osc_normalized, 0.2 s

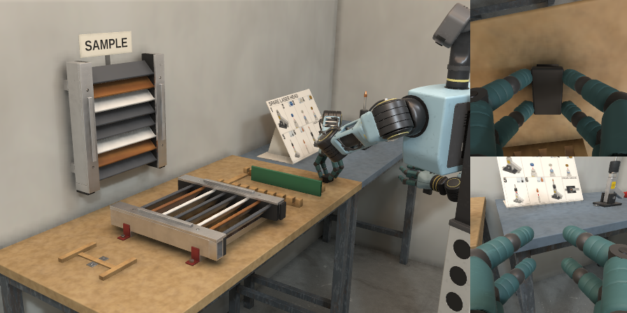R 384 -226 46, 100 1 0, 1 -100 0, 26, tips 18 -21 131, 19 21 131, -19 21 131, -19 -21 131. L 548 21 30, 0 -1 -100, -97 -24 0, 26, tips 19 20 131, 19 -23 131, -19 -22 132, -19 20 132. Base. Camera -914 1356 694, 81 -50 -29, -52 -85 1

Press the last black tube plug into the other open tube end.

[0.000, 0.000, 0.000, 0.000, 0.000, 0.000, 0.53, 0.000, 0.000, 0.000, 0.000, 0.000, 0.000, 0.000, 0.000, 0.000, 0.000, 0.000, 0.000, 0.000, 0.000, 0.000, 0.000, 0.000, 0.000, 0.85, 0.000, -0.106, -0.057, 0.000, 0.152, -0.106, 0.000, 0.146, -0.107, 0.000, -0.148, -0.108, 0.000, 0.000, 0.000]
